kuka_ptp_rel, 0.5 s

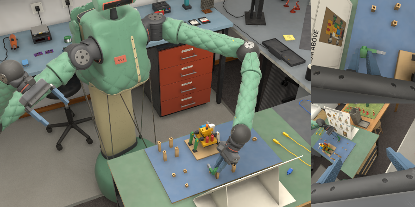R joints 24 73 26 119 -81 94 6, 576 -550 550, 63 38 -67, 47 -88 -6, 110. L joints 87 31 -102 84 -66 60 -61, 860 27 79, -11 -46 -88, -97 24 0, 17. Torso joints 707. Base. Camera 1599 -787 1395, -64 42 -65, 58 81 -4

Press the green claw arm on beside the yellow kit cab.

R: PTP_REL {A1 0.37, A2 0.32, A3 -0.31, A4 -0.13, A5 0.23, A6 -0.09, A7 0.08}
L: PTP_REL {A1 4.83, A2 4.20, A3 1.22, A4 7.75, A5 0.63, A6 2.45, A7 4.85}
L: GRIP(0.0)
SET_torso({t1 -2.6})
